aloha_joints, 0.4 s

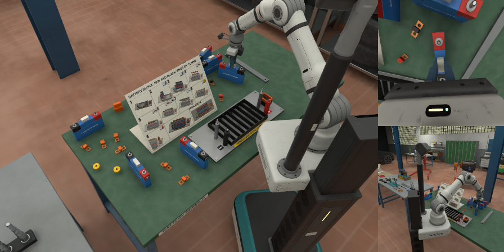R joints -22 48 85 0 47 -35, 631 234 110, -1 0 -100, 84 -54 -1, 16. Torso joints 593. Base. Camera -640 568 1117, 65 -5 -76, -8 -100 -1
[-0.387, 0.842, 1.488, 0.005, 0.818, -0.613, 0.14, 0.593, 0.000, 0.000, 0.000]

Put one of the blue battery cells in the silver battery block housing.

[-0.434, 0.629, 1.726, 0.001, 0.789, -0.499, 0.07, 0.593, 0.000, 0.000, 0.000]
